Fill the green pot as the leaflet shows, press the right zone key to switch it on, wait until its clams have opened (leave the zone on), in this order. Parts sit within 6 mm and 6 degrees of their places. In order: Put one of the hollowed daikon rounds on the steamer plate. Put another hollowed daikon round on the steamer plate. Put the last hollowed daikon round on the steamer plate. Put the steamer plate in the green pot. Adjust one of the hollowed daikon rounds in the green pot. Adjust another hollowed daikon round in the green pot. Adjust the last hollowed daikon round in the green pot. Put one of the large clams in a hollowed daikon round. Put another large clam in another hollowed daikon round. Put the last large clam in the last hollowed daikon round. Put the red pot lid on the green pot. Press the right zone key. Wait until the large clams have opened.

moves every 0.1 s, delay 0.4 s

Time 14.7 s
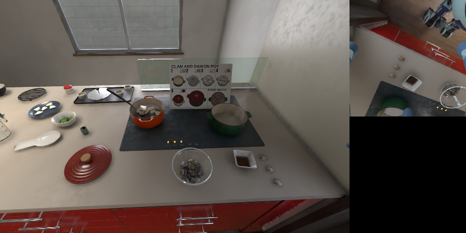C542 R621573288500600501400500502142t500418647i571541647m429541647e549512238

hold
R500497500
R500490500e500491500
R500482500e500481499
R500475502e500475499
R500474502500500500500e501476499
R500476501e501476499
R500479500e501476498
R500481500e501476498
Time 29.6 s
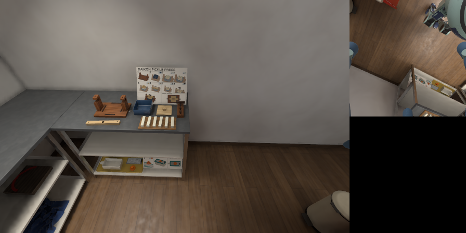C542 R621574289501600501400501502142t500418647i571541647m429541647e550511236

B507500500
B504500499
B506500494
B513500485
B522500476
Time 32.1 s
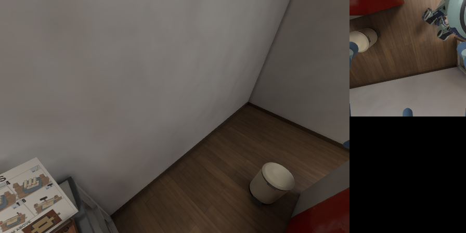C542 R621574289501600501400500502142t500418647i571541647m429541647e551511238

B520500478
B513500487
B505500495
hold
hold
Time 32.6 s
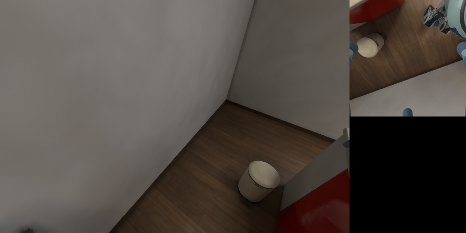C542 R621575289500600501400500502142t500418647i571541647m429541647e550511237

hold
hold
hold
hold
hold
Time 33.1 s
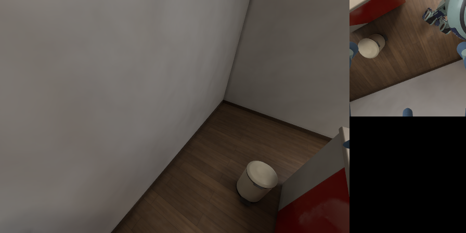C542 R621574290501600501400501502142t500418647i571541647m429541647e550511239

hold
B504501498
B509503495
B516506491
B523508488
B529510484
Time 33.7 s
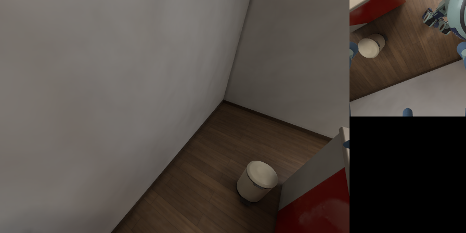C542 R621574290501600501400501502142t500418647i571541647m429541647e550511238

B535512481
B540514478
B545515476
B549517473
B553518471
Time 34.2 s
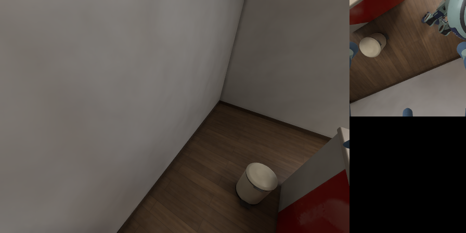C542 R621574290500600501400500502142t500418647i571541647m429541647e551511237

B558519469
B562520467
B565521465
B566522464
B567522463
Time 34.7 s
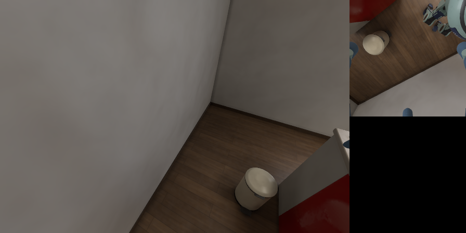C542 R621574290500600501400500502142t500418647i571541647m429541647e551511236

B568522463
B568522463
B569522463
B569522463
B567522464
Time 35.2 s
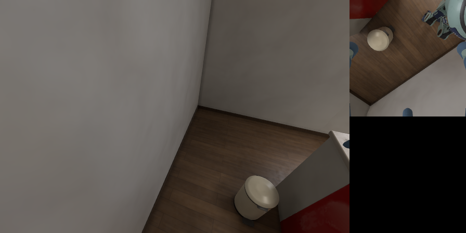C542 R621574290501600501400501502142t500418647i571541647m429541647e550511239

B564521465
B562520466
B558519468
B555518470
B550517473
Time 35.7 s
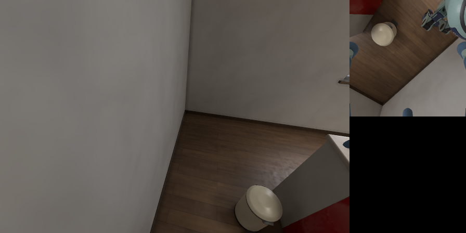C542 R621574289501600501400501502142t500418647i571541647m429541647e552511234

B546516475
B540514478
B535512481
B529510484
B523508487
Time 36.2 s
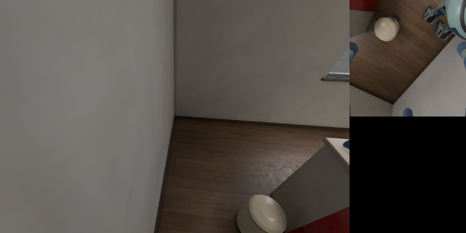C542 R621574289501600501400501502142t500418647i571541647m429541647e550511238

B516506491
B510503495
B505501498
B505500499
B510500500
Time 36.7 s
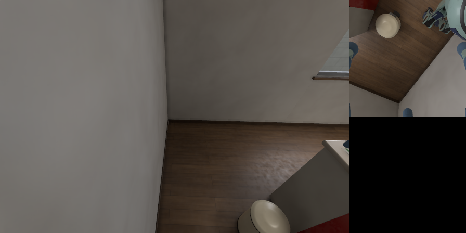C542 R621574289501600501400501502142t500418647i571541647m429541647e550511238

B519501499
B528501499
B536501498
B543501498
B549501497
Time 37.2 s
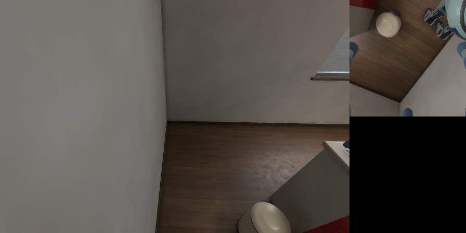C542 R621574290501600501400501502142t500418647i571541647m429541647e550511239

B554501497
B559502497
B563502497
B567502497
B568501497
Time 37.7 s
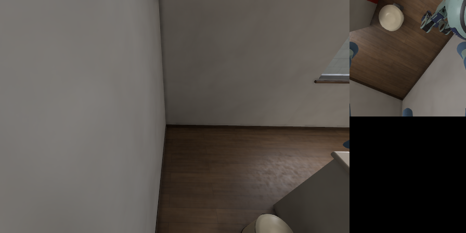C542 R621574290501600501400501502142t500418647i571541647m429541647e550511236

B570501497
B571501497
B571502496
B570502496
B568502497
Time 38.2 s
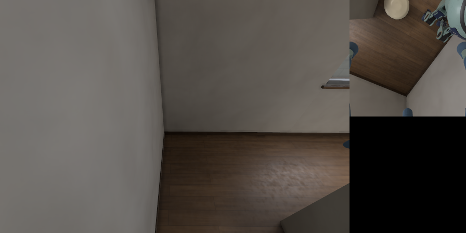C542 R621574290501600501400501502142t500418647i571541647m429541647e550511235

B564501497
B560501497
B555501497
B549501498
B544501498
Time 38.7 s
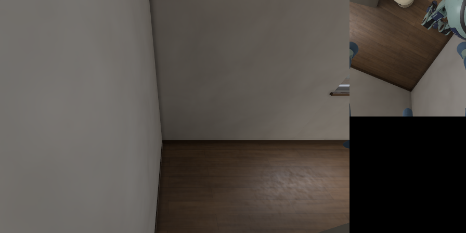C542 R621574290501600501400501502142t500418647i571541647m429541647e550511234

B536501498
B529501499
B521501499
B514501499
B506500499
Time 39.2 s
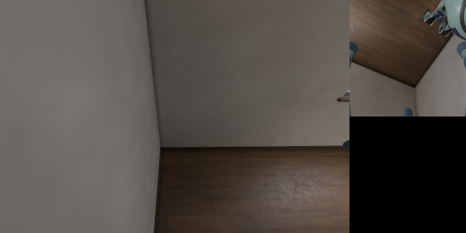C542 R621575289501600501400501502142t500418647i571541647m429541647e550511236

B503500498
B506499495
B512499490
B518499484
B523499479
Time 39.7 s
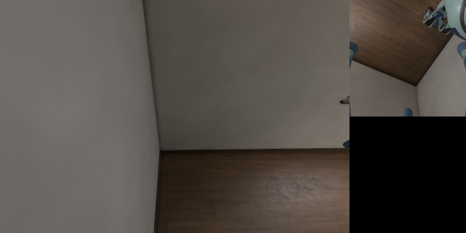C542 R621574289501600501400501502142t500418647i571541647m429541647e550511238

B527499475
B531498472
B536498467
B541497463
B545497459
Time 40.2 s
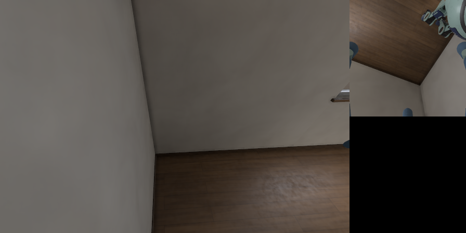C542 R621574290501600501400501502142t500418647i571541647m429541647e550511237

B549496456
B552496452
B556495448
B559495445
B562494444
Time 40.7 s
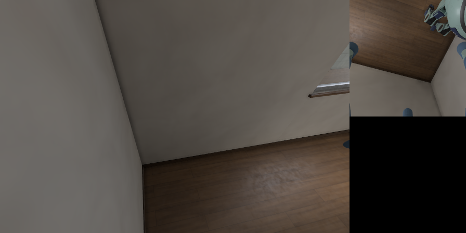C542 R621574290501600501400501502142t500418647i571541647m429541647e550511236

B565494441
B567494439
B568494437
B570493435
B573492433
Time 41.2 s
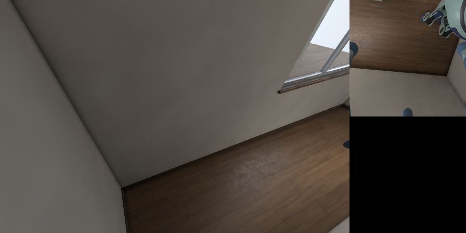C542 R621574290501600501400501502142t500418647i571541647m429541647e550511235

B574492433
B574493432
B574493432
B574493432
B574492431
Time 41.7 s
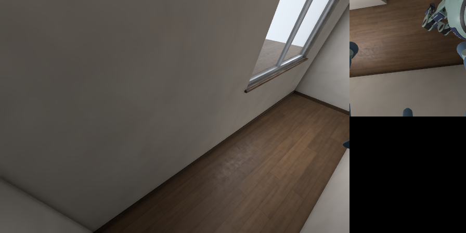C542 R621574290501600501400501502142t500418647i571541647m429541647e550511234

B572493433
B572493434
B571493435
B569493437
B567494439
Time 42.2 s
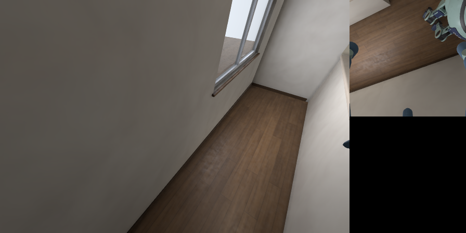C542 R621574289501600501400501502142t500418647i571541647m429541647e551511238

B564494442
B561495444
B558495446
B554495450
B551496453
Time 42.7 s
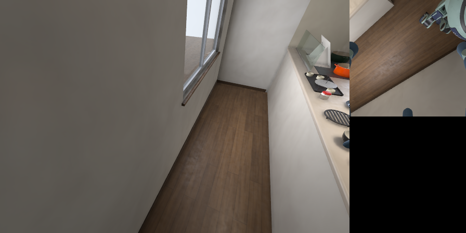C542 R621574289500600501400500502142t500418647i571541647m429541647e550511234

B549497455
B544497459
B539497464
B535498469
B530498473
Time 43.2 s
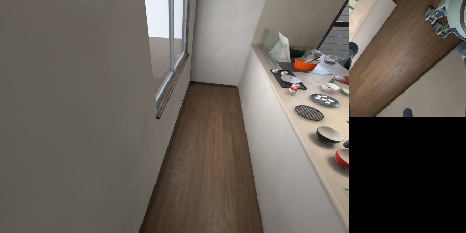C542 R621574290500600501400500502142t500418647i571541647m429541647e550511238

B525498476
B521499480
B516499485
B511500490
B506500495
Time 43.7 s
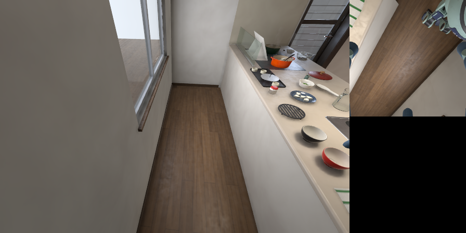C542 R621574289501600501400500502142t500418647i571541647m429541647e550511237

hold
hold
hold
hold
hold
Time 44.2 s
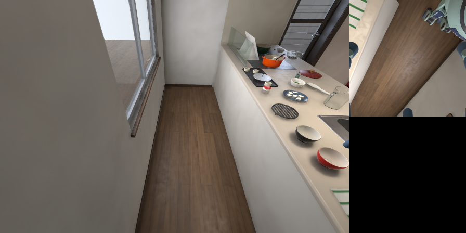C542 R621574290501600501400501502142t500418647i571541647m429541647e550511238

B501500500
B505500500
B510500500
B516500500
B522500500
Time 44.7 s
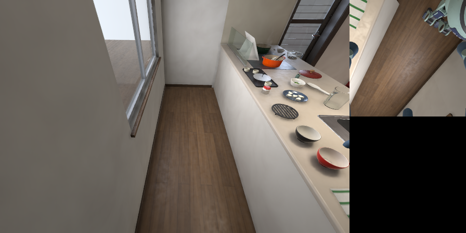C542 R621574290501600501400501502142t500418647i571541647m429541647e550511238

B527500499
B532500499
B537500499
B542501500
B546501500
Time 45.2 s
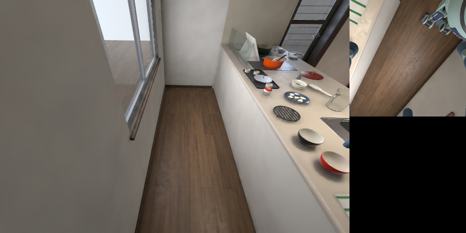C542 R621574290501600501400501502142t500418647i571541647m429541647e550511237

B550500499
B553500499
B558500499
B561500499
B564501499
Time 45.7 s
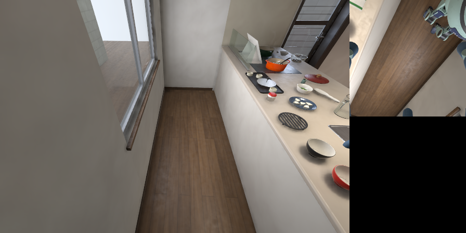C542 R621574290501600501400501502142t500418647i571541647m429541647e550511236

B566501499
B569500499
B571500499
B573500499
B573501499
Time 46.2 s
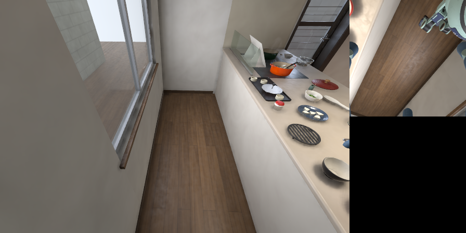C542 R621574290501600501400501502142t500418647i571541647m429541647e550511235

B574501499
B574501499
B574500499
B574500499
B572500499
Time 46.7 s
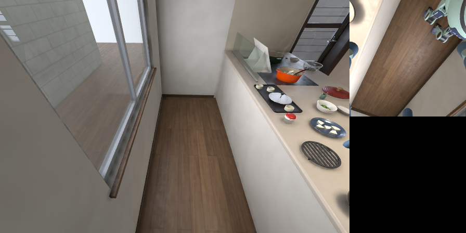C542 R621574290501600501400501502142t500418647i571541647m429541647e550511234

B572500499
B569501499
B567501499
B564500499
B562500499
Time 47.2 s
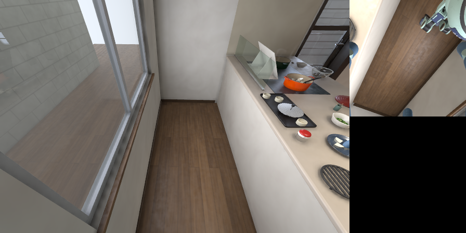C542 R621574290501600501400501502142t500418647i571541647m429541647e550511234

B559500499
B556501499
B552501500
B546500500
B542500499
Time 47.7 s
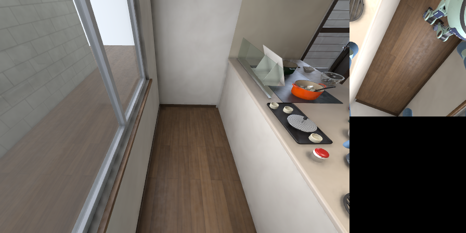C542 R621575290501600501400501502142t500418647i571541647m429541647e550511235

B538500499
B533500500
B528500500
B523500499
B517500499
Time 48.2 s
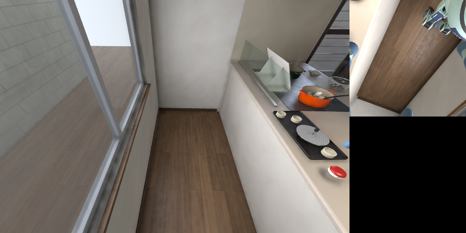C542 R621575290501600501400501502142t500418647i571541647m429541647e550511236

B512500500
B507500500
B504500498
B507501491
B516501480
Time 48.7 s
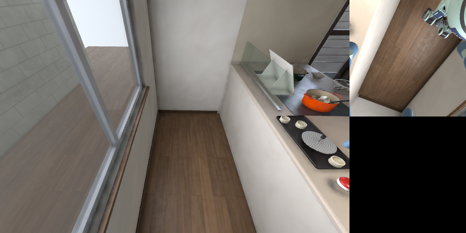C542 R621575289501600501400501502142t500418647i571541647m429541647e550511237

B526502468
B536502456
B543502447
B550501439
B554501433
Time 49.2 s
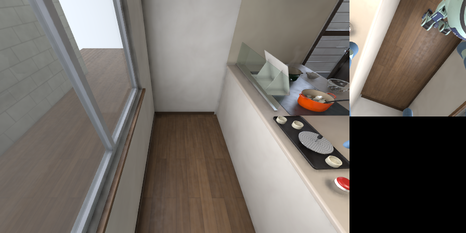C541 R621574290501600501400501502142t500418647i571541647m429541647e550511238

B559501427
B561501423
B563500421
B563500422
B561500425
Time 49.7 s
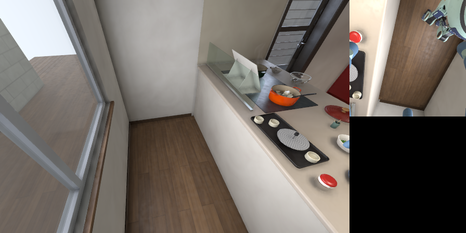C542 R621574290500600501400500502142t500418647i571541647m429541647e550511236

B559501426
B554501432
B549501439
B542501447
B535501456
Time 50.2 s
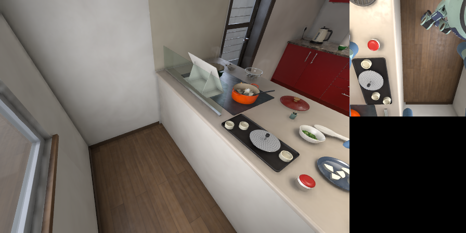C542 R621574290500600501400500502142t500418647i571541647m429541647e550511238

B526501467
B517501478
B508501490
hold
hold
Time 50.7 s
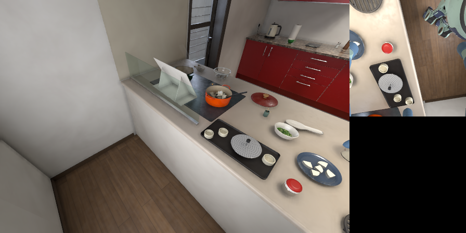C542 R621575289500600501400500502142t500418647i571541647m429541647e550511236

hold
hold
R500505505500503500500t500502500i498499500m502499500
R501511509500508500500t500512500i490494500m510494500
R502518515500513500500i490494500m510494500
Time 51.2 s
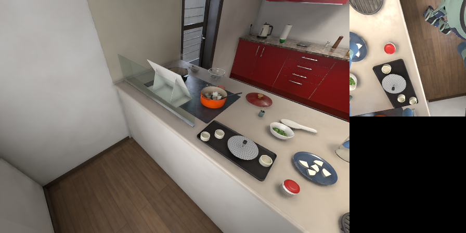C542 R621574290501600501400501502142t500418647i571541647m429541647e550511239

R502525521500518500500t500510499i491495499m509495499
R503533527500523500500t500507499i491495499m509495499
R504538531500527500500t500506500i490495500m510495500
R504540533500529500500t500506500i489494500m511494500
R503541534501530500500t500506500i489494500m511494500
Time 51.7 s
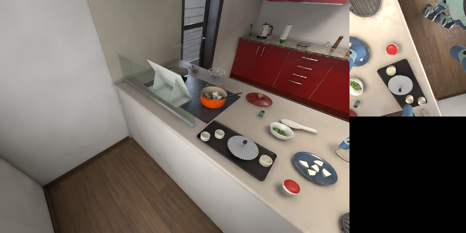C542 R622580294501600501401500517125t500429647i561535647m439535647e552511240

R503542535501531500500t500507500i490494500m510494500
R504540534501530500500t500508500i490494500m510494500
R504541534501530500500t500508500i490494500m510494500
R504542534500530499500t500509500i490494500m510494500
R504541534500530499500t500509500i490494500m510494500
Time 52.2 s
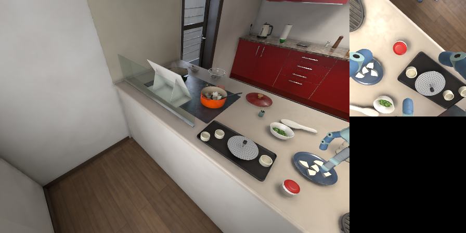C542 R623602312500600500423500564097t500439646i547527647m453527647e564513251

R503541534501530500500t500510500i490494500m510494500
R504541534501530500500t500512500i490494500m510494500
R504541534501530500500t500512500i490494500m510494500
R504540534501529499500t500512500i490494500m510494500
R504541534501530499500t500512500i495497500m505497500
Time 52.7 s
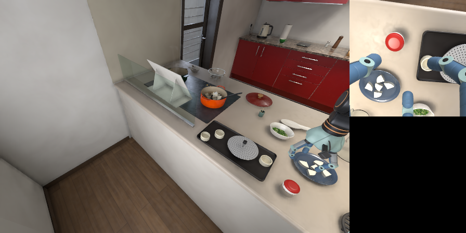C542 R625624331500600499470501595066t500452646i533519647m467519647e576521269

R504541534501530500500t500512500i495497500m505497500
R504539532501528500500t500512500
R504533528500524499500t500507497i488493495m512493495
R503527523500520499500t500504500i499499500m501499500
R502519516501514500500t500508497i490494495m510494495
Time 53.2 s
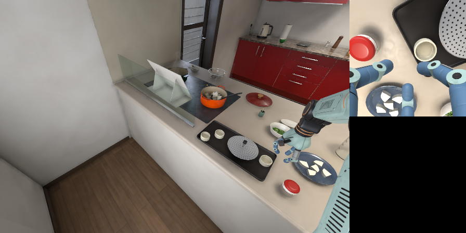C542 R627647349500600499526501597035t500470647i520512647m480512647e585535288

R502512510501509500500t500516494i483490490m517490490
R501506504501505500500t500499501i504502501m496502501
hold
hold
Ri506504503m494504503
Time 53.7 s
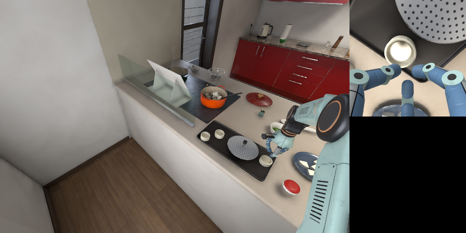C542 R628662362500600499559501581013t500483645i512506644m488506644e590551300

R500501501
R500505502
R500511504
R500516504
R500518503
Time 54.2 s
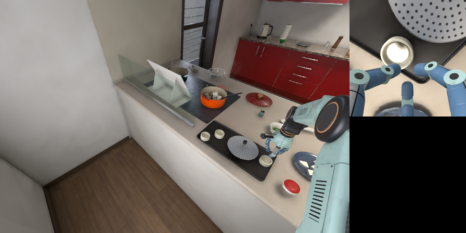C542 R629663362500600500561500579023t500480646i517509646m483509646e590552301

R500516502
R500512501
R500507500
hold
hold
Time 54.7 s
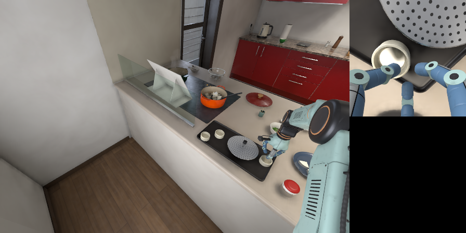C542 R629670364500600500561500579024t500480646i518510647m482510647e591556304

Rt500505500i495498500m505498500
R500500500
Ri495497500m505497500
Rt500505500i495497500m505497500
Rt500505500i495497500m505497500
Ri495497499m505497499
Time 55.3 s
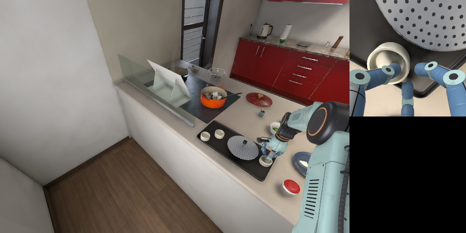C542 R629673364500600500561500579023t500481646i517510647m483510647e592558305

Rt500505500i495497499m505497499
Rt500501500i499499500m505497500
Rt500502499i498498499m502499499
Rt500505497i494496496m505496496
Rt500509495i490494493m508494493
